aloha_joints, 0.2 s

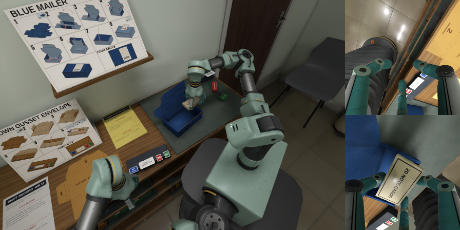R joints 115 57 -94 124 -112 119 42, 390 -267 161, 5 -2 -100, -96 26 -5, 63, tips 0 -46 146, 29 22 145, -29 22 145. L joints 108 64 -77 130 -116 136 54, 333 296 181, 0 0 -100, 82 58 0, 51, tips 0 34 146, 29 -17 146, -29 -17 146. Torso joints 287. Base. Camera 59 309 862, 42 -48 -77, -80 -59 -6
[1.891, 1.123, -1.345, 2.261, -2.019, 2.373, 0.944, 0.36, 0.000, 0.034, 0.146, 0.029, -0.017, 0.146, -0.029, -0.017, 0.146, 2.006, 0.994, -1.633, 2.158, -1.963, 2.080, 0.735, 0.44, 0.000, -0.046, 0.146, 0.029, 0.022, 0.145, -0.029, 0.022, 0.145, 0.287, 0.000, 0.000, 0.000]

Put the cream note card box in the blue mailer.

[1.891, 1.124, -1.343, 2.264, -2.017, 2.373, 0.946, 0.36, 0.000, 0.034, 0.146, 0.029, -0.017, 0.146, -0.029, -0.017, 0.146, 1.871, 0.877, -1.631, 2.125, -2.006, 1.957, 0.796, 0.34, 0.000, -0.028, 0.143, 0.022, 0.011, 0.143, -0.021, 0.011, 0.142, 0.287, 0.000, 0.000, 0.000]
